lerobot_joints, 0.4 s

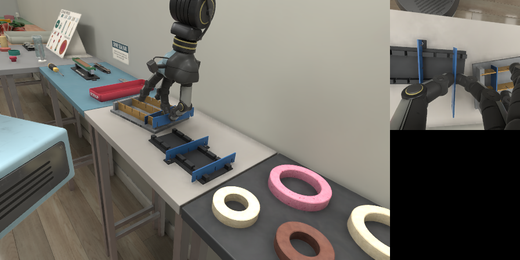R joints 34 27 16 125 2 33 -78, 544 -135 980, -1 16 -99, 54 83 12, 0, tips 0 -12 175, 30 107 170, 0 8 178, -30 106 170. Torso joints 567. Camera -65 -345 1262, 87 19 -46, 26 -96 8
{"j1.pos": 33.9, "j2.pos": 27.0, "j3.pos": 16.2, "j4.pos": 125.0, "j5.pos": 1.6, "j6.pos": 32.7, "j7.pos": -77.7, "grip.pos": 0, "thumb_x.pos": 0.0, "thumb_y.pos": -11.8, "thumb_z.pos": 175.0, "index_x.pos": 30.3, "index_y.pos": 106.7, "index_z.pos": 170.2, "middle_x.pos": 0.0, "middle_y.pos": 8.1, "middle_z.pos": 177.6, "ring_x.pos": -30.3, "ring_y.pos": 106.2, "ring_z.pos": 170.5, "t1.pos": 567.3}

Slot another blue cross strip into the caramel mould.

{"j1.pos": 23.3, "j2.pos": 30.9, "j3.pos": 15.7, "j4.pos": 116.2, "j5.pos": 0.4, "j6.pos": 36.9, "j7.pos": -72.3, "grip.pos": 0, "thumb_x.pos": 0.0, "thumb_y.pos": 3.5, "thumb_z.pos": 167.3, "index_x.pos": 30.3, "index_y.pos": 97.6, "index_z.pos": 174.9, "middle_x.pos": 0.0, "middle_y.pos": -16.3, "middle_z.pos": 164.5, "ring_x.pos": -30.3, "ring_y.pos": 97.2, "ring_z.pos": 175.2, "t1.pos": 567.5}
